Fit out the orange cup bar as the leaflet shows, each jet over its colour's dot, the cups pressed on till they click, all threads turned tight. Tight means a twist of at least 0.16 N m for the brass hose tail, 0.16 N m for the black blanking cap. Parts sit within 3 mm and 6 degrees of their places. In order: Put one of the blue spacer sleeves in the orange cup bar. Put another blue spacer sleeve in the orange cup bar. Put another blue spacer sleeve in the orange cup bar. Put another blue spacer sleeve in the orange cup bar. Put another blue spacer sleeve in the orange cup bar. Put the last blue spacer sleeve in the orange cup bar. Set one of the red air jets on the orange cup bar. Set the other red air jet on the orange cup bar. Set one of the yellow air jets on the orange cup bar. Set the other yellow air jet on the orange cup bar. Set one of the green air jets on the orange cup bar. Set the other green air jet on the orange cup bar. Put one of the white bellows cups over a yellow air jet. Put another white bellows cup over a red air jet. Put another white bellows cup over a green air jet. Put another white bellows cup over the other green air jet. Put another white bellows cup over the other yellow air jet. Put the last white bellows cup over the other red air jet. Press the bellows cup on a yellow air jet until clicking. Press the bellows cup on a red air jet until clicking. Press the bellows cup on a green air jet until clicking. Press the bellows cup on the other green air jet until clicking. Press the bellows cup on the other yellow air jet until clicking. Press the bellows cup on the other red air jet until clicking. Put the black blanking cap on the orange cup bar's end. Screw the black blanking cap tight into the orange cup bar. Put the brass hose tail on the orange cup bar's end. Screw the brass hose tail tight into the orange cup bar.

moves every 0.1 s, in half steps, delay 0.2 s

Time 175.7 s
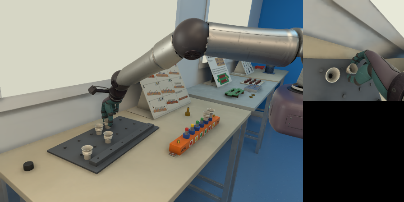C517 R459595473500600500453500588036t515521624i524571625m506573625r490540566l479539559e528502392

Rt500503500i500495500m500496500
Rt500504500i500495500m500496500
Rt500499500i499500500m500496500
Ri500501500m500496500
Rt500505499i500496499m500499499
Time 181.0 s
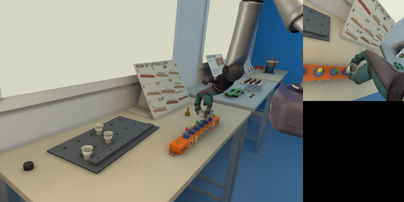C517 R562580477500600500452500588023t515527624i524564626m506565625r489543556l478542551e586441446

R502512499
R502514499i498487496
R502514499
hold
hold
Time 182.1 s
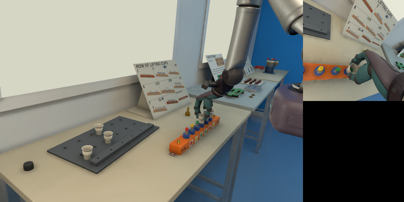C517 R562584477500600500452500588022t515527624i523564625m506565624r489543556l478542551e584445449

Rt500498500i501502500m500503500
Rt500496500i500504500m500504500
R502498499500498500500t500492500i500512500m500509501r500499502l500499502
R502496499t501493500r501497504l500499503
R502484499500498500500t501497500i500506500r500498507l501498506
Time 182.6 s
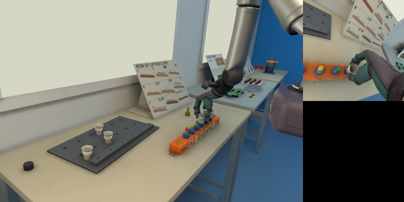C517 R562584477500600500452500588028t514524624i524566625m506567624r489543556l478542551e584445449

R502468499l501499504
R499440498500498500500r500500504l500500503
R494412495l500500502
R467412485500496500500r500500502
R432436471500496500500r500500502
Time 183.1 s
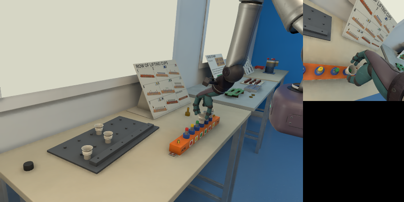C517 R562580477500600500451500587042t515518624i524575626m506575625r490541563l478540557e586441446

R399472460500494500500l501500501
R380500454
R375516450500494500500
R373522449l500499501
R375522450500494500500
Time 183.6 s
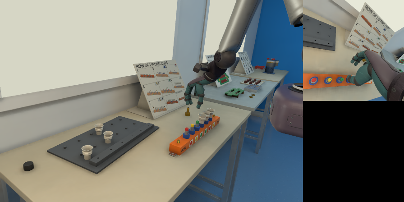C517 R545569471500600500448500585042t515518624i524575626m506575625r490541566l479540559e577434428

R375522450
R375522450500494500500
R375522450
R376522452501494502500
R376522452
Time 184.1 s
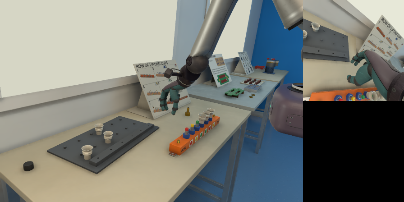C517 R521574461500600500445500584042t515518624i524575626m506575625r490540566l478539560e561440416

R376522452501496502500
R376522452500496500500
R373520451500494500500
R372518450501494502500
R377518451501494502500e464636380
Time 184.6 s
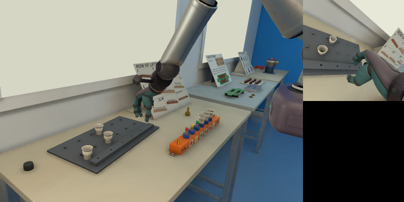C517 R495579452500600500443500582042t515518624i524575626m506575625r490540566l478539560e543455390

R387520454501494502500e475628412
R411522463
R442524475
R472520488
R489512495
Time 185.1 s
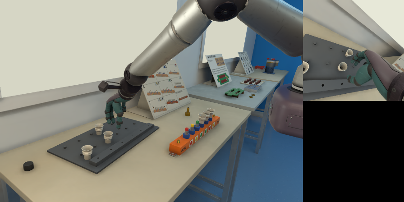C517 R469583442500600500439500579042t515518624i524575626m506575625r490540566l478539560e536481366

hold
hold
hold
hold
hold
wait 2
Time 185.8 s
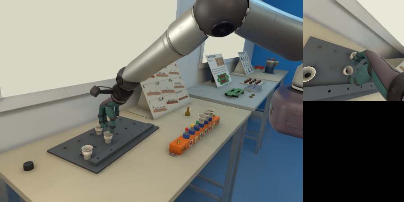C517 R465586440500600500439500579042t515518624i524575626m506575625r490540566l478539560e535487365

R504498502
R505496504
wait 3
R503502500
R503512500
R501528502
R504540502
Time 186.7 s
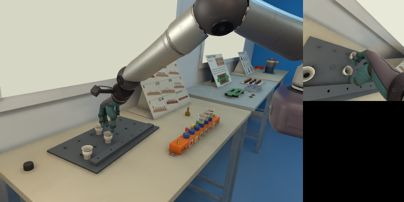C517 R465586440500600500439500579042t515518624i524575626m506575625r490540566l478539560e535486365

R503546500
R503536500
Rt500505500i500494500m500495500
R503506500
R503500500498498501500i500494500m500495500
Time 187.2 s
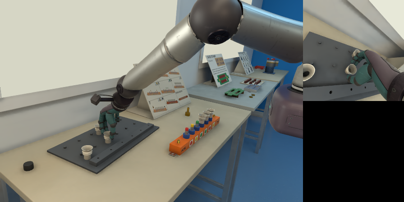C517 R465594440500600500439500579042t515518624i524575626m506575625r490540566l478539560e533491366

Rt500503500i500494500m500495500
Rt500503500i500494500m500495500
R503498500t500503500i500494500m500495500
Rt500499500i500494500m500495500
Rt500501500i499498500m500499500
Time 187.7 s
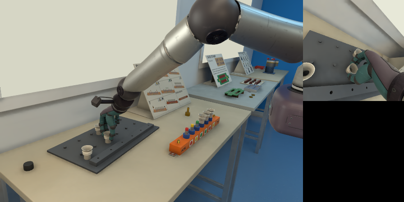C517 R465595440500600500438500579028t515524624i524566626m506567626r490540566l478539560e533491368

Rt500510498i499496498m500497498r500500499l500501499
Rt501519495i498494497m500495497r500500497l501500497
Rt502522494i498491497m500492496l501501497
R504488502t503524493i498488496m500489496r500500497
R507470502i498487496m500488495r500500497l501501498
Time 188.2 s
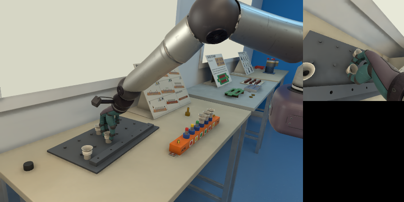C517 R465595440500600500438500579024t515525624i524564625m506565625r490540565l478539558e533491368

R526450508t503524492i498486495l500500498
R559438516r500500497l500500498
R593440529500502500500l500500498
R619452537r500501497l500501498
R634466541
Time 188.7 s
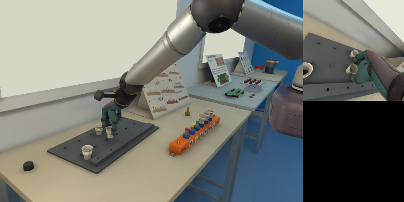C517 R469588442499600500438500579022t515527624i524563625m506564625r490540561l479540555e534483369

R639474542r500501498l500501498
R640474539
R639474538500500500500r500501498
R636474537
R636476537
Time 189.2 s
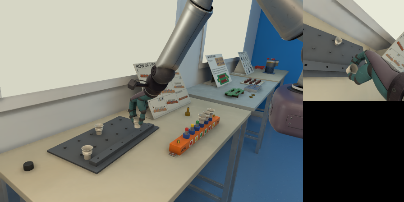C517 R495581450500600500440500580022t515527624i524563625m506564625r490541557l478541552e545453398

R637478539
R638478540
R639480542
R639480542500502500500
R635484540
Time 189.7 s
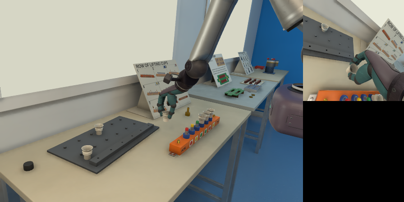C517 R523576458500600500440500580022t515527624i524563625m506564625r490542556l478541551e564440422

R629494537
R606506529
R571522520t504524492m499488495r499501500
R538524507
R514518502
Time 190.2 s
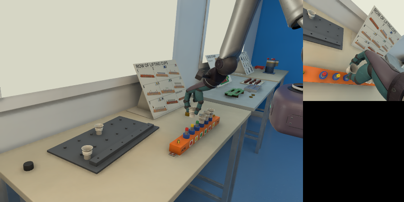C517 R551574467499600500440499580022t515527624i524563625m506564625r490542556l478541551e583436436

hold
hold
hold
hold
hold
hold
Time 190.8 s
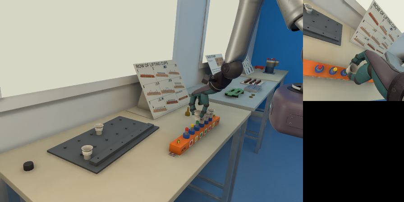C517 R555577468500600500440500580022t515527624i524564625m505564625r490543556l478541551e584439441

hold
hold
R502500499
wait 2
R502500496
R504500495
R502502493
R504504495
R502506496
R502510499
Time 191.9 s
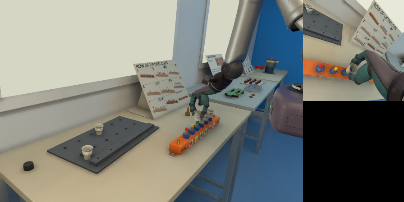C517 R555577467500600500440500580022t515527624i524564625m505564625r490543556l478541551e584439441

R502512499
R503514500
R502514499
R503514500
R502514499
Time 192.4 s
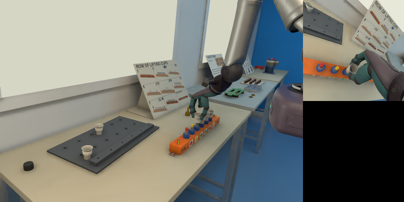C517 R555580467500600500440500580022t515527624i524564625m505564625r490543556l478541551e582441443

R502514499
R502514499
R502512499
R503510498
Rt502524492i498486496m500489496
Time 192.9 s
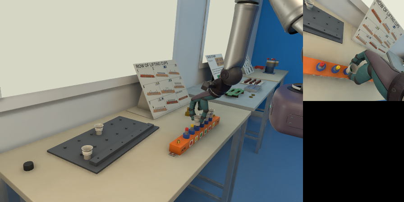C517 R555583467500600500440500580022t515527624i524564625m505564625r490543556l478541551e581444445

hold
R502500499
hold
hold
Rt502517495i498490497m500492497
